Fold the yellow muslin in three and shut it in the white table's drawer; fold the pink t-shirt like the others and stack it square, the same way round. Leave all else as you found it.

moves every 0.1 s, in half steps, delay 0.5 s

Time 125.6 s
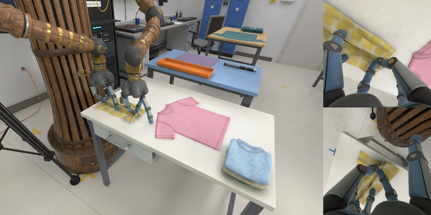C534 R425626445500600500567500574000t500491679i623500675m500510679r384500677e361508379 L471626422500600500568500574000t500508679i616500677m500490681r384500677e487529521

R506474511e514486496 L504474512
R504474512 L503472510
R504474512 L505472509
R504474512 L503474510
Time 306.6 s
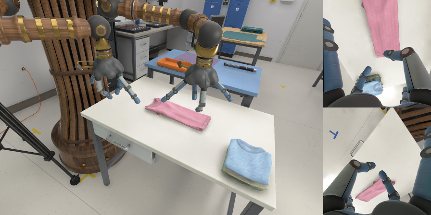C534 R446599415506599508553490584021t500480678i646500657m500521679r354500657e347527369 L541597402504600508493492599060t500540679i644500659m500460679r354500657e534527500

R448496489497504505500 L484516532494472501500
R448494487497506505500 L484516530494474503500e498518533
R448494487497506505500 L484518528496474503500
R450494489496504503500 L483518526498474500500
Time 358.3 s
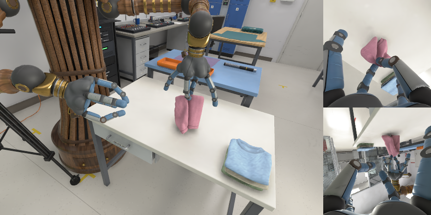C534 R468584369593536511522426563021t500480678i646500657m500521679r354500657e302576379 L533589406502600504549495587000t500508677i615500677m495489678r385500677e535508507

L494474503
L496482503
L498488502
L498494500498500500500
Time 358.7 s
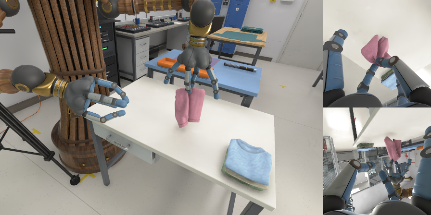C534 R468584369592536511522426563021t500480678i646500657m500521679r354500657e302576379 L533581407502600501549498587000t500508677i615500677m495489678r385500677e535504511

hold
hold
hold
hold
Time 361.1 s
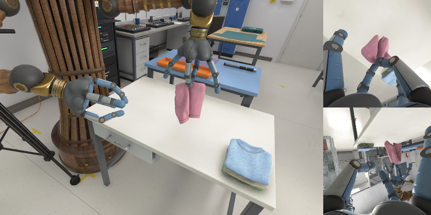C534 R467584368592537511522426563021t500480678i646500657m500521679r354500657e301578378 L532575407500600500549500587000t500508677i615500677m495489678r385500677e534502512

R452498472500508500500e461506513 L463498451500508500500 B500500522
R449498469500508500500e459506514 L460498447500510500500 B500500523
R449498469500510500500e458506516 L458498445498510500500 B500500523
R447498469500510500500e458506516 L458498447498510500500 B500500523
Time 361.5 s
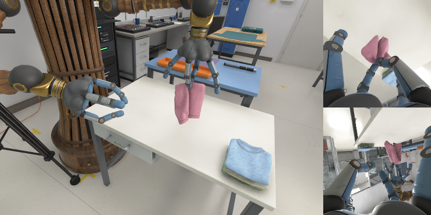C534 R467584368593537510522426563021t500480678i646500657m500521679r354500657e301579377 L531575406500600501550500587000t500508677i615500677m495489678r385500677e533502511

R447498469500510500500e458506516 L458496447498510498500 B500500523
R447498469500510500500e458504516 L458498445500510498500 B500500524
R447498467500508500500 L458498445500510500500 B501500524
R447500469500508500500 L458498445498508500500 B501500524
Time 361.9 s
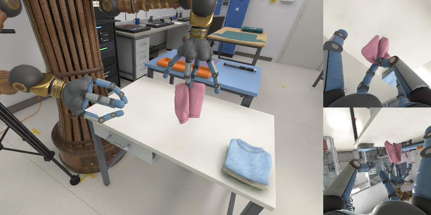C534 R467584368593536511522426563021t500480678i646500657m500521679r354500657e301581375 L531575406500600500550500587000t500508677i615500677m495489678r385500677e531503511

R447500469500510500500 L458498445498508500500e482500440 B500500524
R447498469500510500500 L458498447500510500500 B500501524
R448496471500510500500 L458496447500510498500 B500501523
R450498471500508500500 L462498447498510498500 B500500523
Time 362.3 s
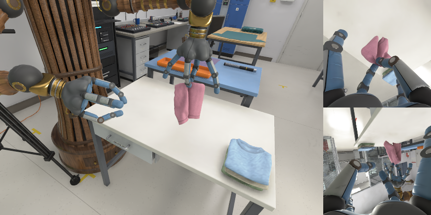C534 R467584368593536510523425563021t500480678i646500657m500521679r354500657e301583375 L531575406501600500550500586000t500508677i615500677m495489678r385500677e529503510

R452500470500508500500 L463500449498510500500 B500500523
R452498470500508500500e461496513 L461498451500508500500e480502442 B500500522
R454498472500508500500e461496513 L463498453500508500500e478498442 B500500521
R454498474500508500500e464498515 L464498455498508500500e481504446 B501500520
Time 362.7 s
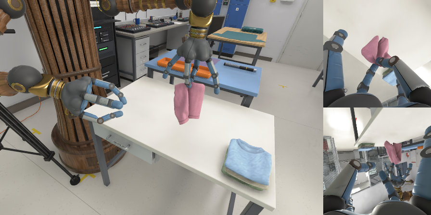C534 R466584368593536510522425563021t500480678i646500657m500521679r354500657e301584375 L531575405500600500550500587000t500508677i615500677m495489678r385500677e526503510

R456498476500508502500 L466498456498508500500e481506452 B500500520
R461498477500508502500 L470498458498508498500 B500500519
R463498479500508500500 L471498462500508498500 B500500518
R465498481500506500500 L471498464500506500500 B500500516
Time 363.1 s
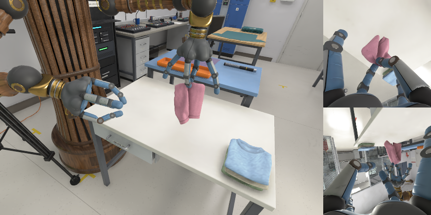C534 R466584367593536510522425563021t500480678i646500657m500521679r354500657e301585375 L531575405500600500550500587000t500508677i615500677m495489678r385500677e523504510

R467500480500506500500 L473498467498506500500 B500500515
R469498482498506500500 L476498471498506500500 B500500514
R472498486498504500500 L480498472500504500500e485502462 B500500513
R474498487500504500500 L480498474500504498500e485498466 B500500512
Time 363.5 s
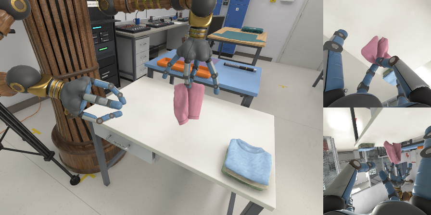C534 R466584367593536510523425562021t500480678i646500657m500521679r354500657e301586375 L530575405500600500550500586000t500508677i615500677m495489678r385500677e520504509

R478498489500504500500 L483498478498504498500e488498471 B501500511
R481498493500504500500 L486500484498504500500e491506475 B500500509
R485498492 L488498485 B500500507
R487498494500502500500 L489498491500502500500 B500500505
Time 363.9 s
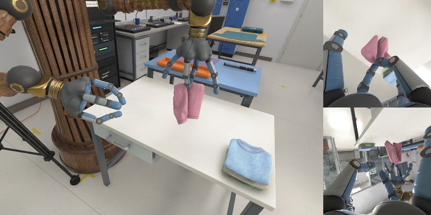C534 R466584367593536510523425563021t500480678i646500657m500521679r354500657e301587376 L530575405500600500550500586000t500508677i615500677m495489678r385500677e517506509

R492498497 L493496495 B500500504
R494498499 L495498497500502500500 B500500503
hold
hold
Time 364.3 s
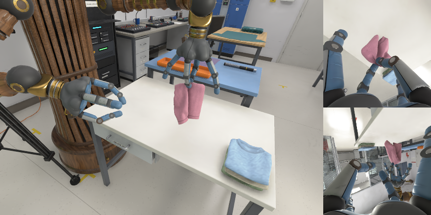C534 R466584367593536510522425563021t500480678i646500657m500521679r354500657e301586376 L530575404500600500550500587000t500508677i615500677m495489678r385500677e515505509

hold
hold
R498496502e505504493 L501496504e497508492
Re507510489 Le495512493
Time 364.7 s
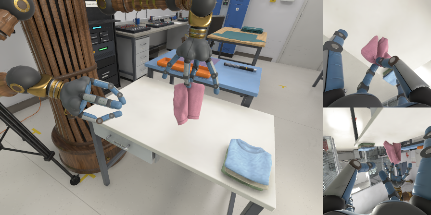C534 R466584367593536510522425563021t500480678i646500657m500521679r354500657e301586376 L530575405500600500550500586000t500508677i615500677m495489678r385500677e515505508

R501496504e508514487 L498496502e495516493
Re508516485 Le495518491
Re508518483 Le493520491
Re507520481 Le493522491
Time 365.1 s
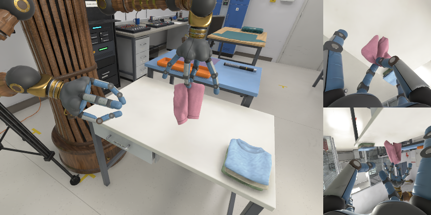C534 R466584367593536510522425563021t500480678i646500657m500521679r354500657e301586376 L530575405500600500550500586000t500508677i615500677m495489678r385500677e515505508

Re507520481 Le493522491
R500498502e508518483 L501498504e493520491
R500498502e508516487 Le493518491
Re507512489 L498500502e495516491
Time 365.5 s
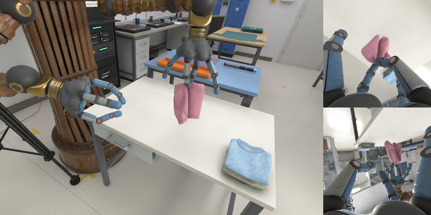C534 R466584367593536510522425563021t500480678i646500657m500521679r354500657e301589374 L530575405500600500550500586000t500508677i615500677m495489678r385500677e514508508

Re505508491 Le495514491
hold
L501498504
hold
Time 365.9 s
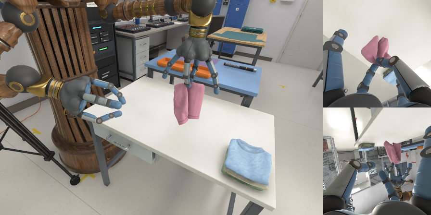C534 R466584367593536510522425563021t500480678i646500657m500521679r354500657e303593370 L530575405500600500550500586000t500508677i615500677m495489678r385500677e513512508

hold
hold
hold
hold
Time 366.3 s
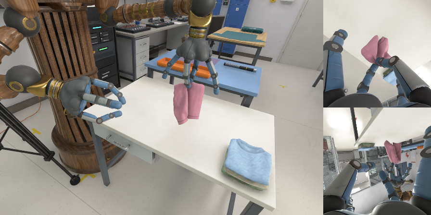C534 R466584367593536510522425563021t500480678i646500657m500521679r354500657e303595368 L530575404500600500551500586000t500508677i615500677m495489678r385500677e513514508

hold
hold
hold
hold
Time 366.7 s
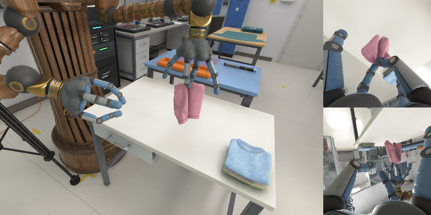C534 R466584367593536510522425563021t500480678i646500657m500521679r354500657e303595369 L530575405500600500550500586000t500508677i615500677m495489678r385500677e513514508

hold
hold
hold
hold
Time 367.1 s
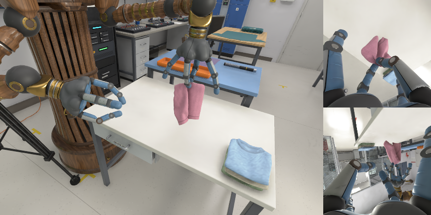C534 R466584367593536510522425563021t500480678i646500657m500521679r354500657e303595369 L530575405500600500550500586000t500508677i615500677m495489678r385500677e513514508

hold
Ri499500501r501500501
Rt500506500i491501508m500502503r513501510
Rt500521496i453502528m500503506r550502529
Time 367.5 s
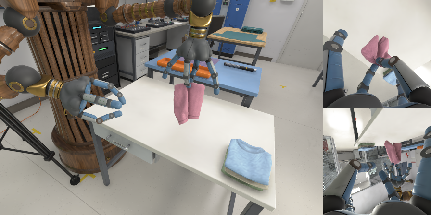C534 R466584367593536510522425563021t500480678i646500657m500521679r354500657e303595369 L530575405500600500550500586000t500508677i615500677m495489678r385500677e513514508

Rt500538488i415504533m499511509r584503532
Rt500541481i405504522m499511508r592503520
Rt500525487i435503507m499504504r563502506
Rt500510493m500500501
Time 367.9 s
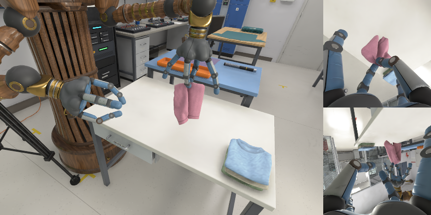C534 R466584367593536510522425563021t500480678i646500658m500521679r354500658e303595369 L530575405500600500550500586000t500508677i615500677m495489678r385500677e513514508

Rt500503498i485501498r512500499
Ri490500498r510500499
Rt500505496
R501500510502500498500t500504496
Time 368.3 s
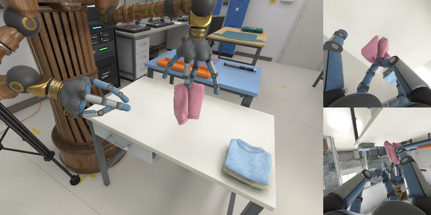C534 R466584367593536510522425563000t500516668i571504692m499532688r430503692e303595369 L530575405500600500550500586000t500508677i615500677m495489678r385500677e513514508

R504502518506502497500r502500499
R508502529511502494500t500503497
R512504541517502492500t500502498
R514508546521504491500t500501499
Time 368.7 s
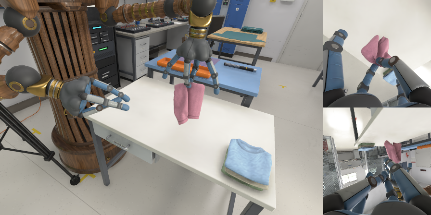C534 R466584367593536510522425563000t500525663i536505690m499534690r463504691e303595369 L530575405500600500550500586000t500508677i615500677m495489678r385500677e513514508

R515508550523506491500
R515508554523504491500t500505496
R517508554523504489500
R517508554523504489500t500503497
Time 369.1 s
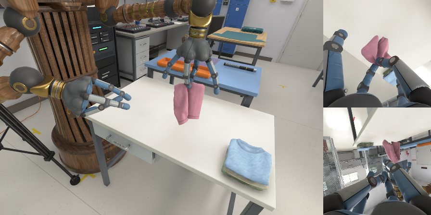C534 R467585370594533511521422559000t500526662i532505689m499534690r469503689e304599371 L530575405500600500550500586000t500508677i615500677m495489678r385500677e513514508

R515508552523504491500t500503497
R515508554523504491500
R515508554521504489500t500503498
R515508552521504489500
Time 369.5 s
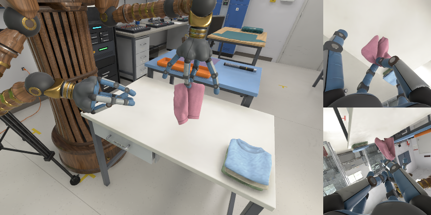C534 R470586381596524513517411543000t500526662i532505689m499534690r468503689e308612381 L530575405500600500550500586000t500508677i615500677m495489678r385500677e513514508

R515508552523504491500t500504497
R515506552523504491500t500501499
R515506548519504491500e515528548
R511504537515504494500e505512522
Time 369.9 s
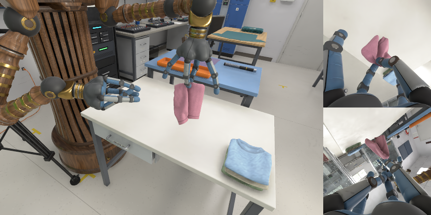C534 R474588393598514513511404526000t500527662i532505689m499535690r468503689e313626395 L530575405500600500550500586000t500508677i615500677m495489678r385500677e513514507

R507504525512502496500t500504497e501504508
R502502514
Rt500503497
Rt500500499m500498500
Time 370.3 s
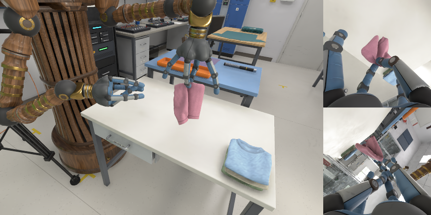C534 R477590404599504511503400509000t500527661i532505689m499535690r468503689e317636412 L530575405500600500550500586000t500508677i615500677m495489678r385500677e513514507

Rt500502497
Rt500501499m500497499
Rt500506495
R501498504
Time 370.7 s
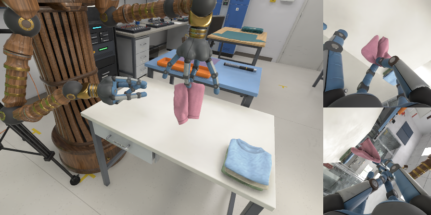C534 R479591409600500510500400500000t500527661i532505689m499535690r468503689e317638416 L530575405500600500550500586000t500508677i615500677m495489678r385500677e513514507

R501498506t500503497
Rm500498500
Rm500499500
Rt500501499
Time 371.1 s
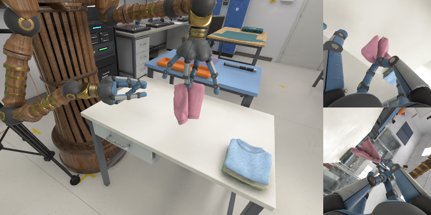C534 R479591409600500510500400500000t500526662i532505689m499535690r468503689e317638415 L530575405500600500550500586000t500508677i615500677m495489678r385500677e513514507

Rt500500499m500498499
R500500502e498494486
Rt500501500m500498500e486478456
Rt500503499m500498500e479464434
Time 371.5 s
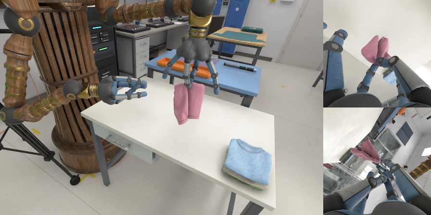C534 R480591410600500510500400500000t500527661i532505689m499536690r468503689e318638416 L530575405500600500550500586000t500508677i615500677m495489678r385500677e513514507

Rt500502499e480460430
Rt500503497e483460434
R498498502t500501499e487460437
Rt500502498e490460443
Rt500503498e493462448
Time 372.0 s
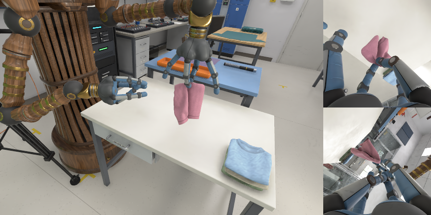C534 R480591410600500510500400500000t500526661i532505689m499535690r468503689e316636411 L530575405500600500550500586000t500508677i615500677m495489678r385500677e513514507

Re495464452
Rt500502498e498464456
Rt500499500e500464458
Rt500502498e501466460
